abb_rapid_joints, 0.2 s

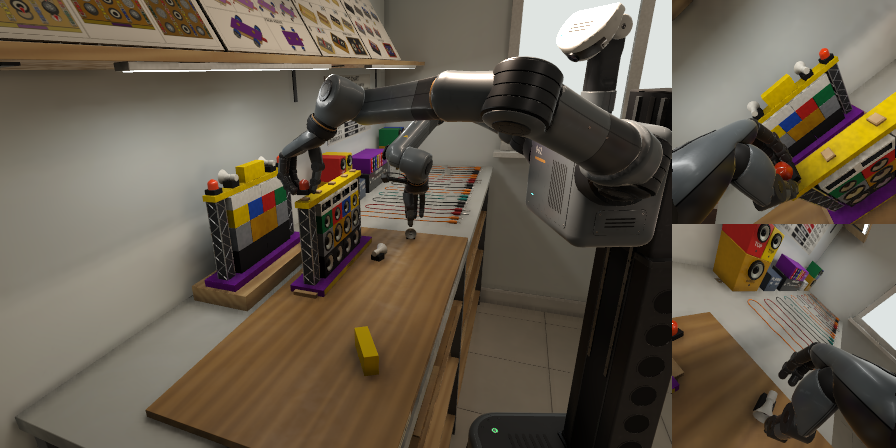R joints 98 78 -105 119 -97 101 -26, 411 -274 83, 0 0 -100, -12 -99 0, 54, tips 17 12 124, 27 82 125, 6 82 125, -16 82 121. L joints 112 53 -95 89 93 -55 43, 687 46 276, 0 0 -100, -94 34 0, 23, tips 17 -26 124, 25 -66 125, 6 -65 125, -14 -59 121. Torso joints 629. Base. Camera 544 947 508, 8 -94 -34, -100 -6 -5
T_ROB_R: MoveAbsJ [98.2,78.0,-104.6,119.4,-96.8,100.6,-25.6], vmax, fine, tool0;
T_ROB_R: g_MoveTo 53.8;
T_ROB_R: Set_thumb [16.9,11.6,123.6];
T_ROB_R: Set_index [26.7,81.8,125.0];
T_ROB_R: Set_middle [5.6,82.0,124.5];
T_ROB_R: Set_ring [-15.7,82.2,120.9];
T_ROB_L: MoveAbsJ [111.6,52.7,-95.2,88.8,93.1,-54.5,43.2], vmax, fine, tool0;
T_ROB_L: g_MoveTo 22.6;
T_ROB_L: Set_thumb [16.8,-26.4,123.6];
T_ROB_L: Set_index [25.2,-66.0,124.5];
T_ROB_L: Set_middle [5.6,-64.9,125.2];
T_ROB_L: Set_ring [-13.6,-59.0,121.0];
Set_torso [629.2];
Set_base [0.0,0.0,0.0];

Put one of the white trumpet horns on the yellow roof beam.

T_ROB_R: MoveAbsJ [96.9,76.7,-105.1,118.9,-97.8,99.7,-24.0], vmax, fine, tool0;
T_ROB_R: g_MoveTo 54.0;
T_ROB_R: Set_thumb [17.0,11.6,123.6];
T_ROB_R: Set_index [26.9,81.1,124.5];
T_ROB_R: Set_middle [5.6,81.1,124.5];
T_ROB_R: Set_ring [-16.0,82.0,120.9];
T_ROB_L: MoveAbsJ [111.3,53.5,-95.2,89.9,92.4,-53.6,42.7], vmax, fine, tool0;
T_ROB_L: g_MoveTo 8.0;
T_ROB_L: Set_thumb [18.3,-45.4,118.5];
T_ROB_L: Set_index [24.3,-57.0,122.4];
T_ROB_L: Set_middle [5.6,-56.1,122.3];
T_ROB_L: Set_ring [-14.1,-58.9,121.0];
